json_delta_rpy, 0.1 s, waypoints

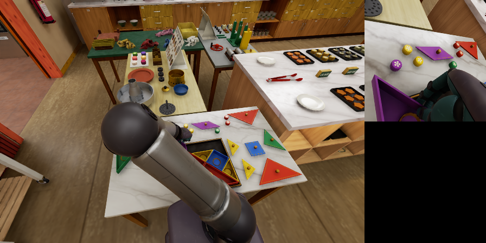R 472 79 108, -6 6 -100, 70 -71 -9, 0, tips 14 41 124, 24 54 125, 6 55 125, -10 43 56, -22 42 51. Base. Camera 18 143 825, 64 -10 -76, -16 -99 0

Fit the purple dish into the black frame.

{"arm": {"position": {"x": 3.6, "y": -41.1, "z": 0.0}, "rotation": {"roll": 0.4, "pitch": -0.2, "yaw": 22.3}, "thumb": {"thumb_x": 1.3, "thumb_y": 14.0, "thumb_z": -5.0}, "index": {"index_x": -1.5, "index_y": -7.1, "index_z": -2.6}, "middle": {"middle_x": -0.3, "middle_y": -6.0, "middle_z": -2.7}, "ring": {"ring_x": -0.1, "ring_y": 0.3, "ring_z": -0.1}, "little": {"little_x": 0.4, "little_y": 0.0, "little_z": -0.1}}, "base": {"forward": 0.5, "left": -0.4, "turn_left": 0.1}}
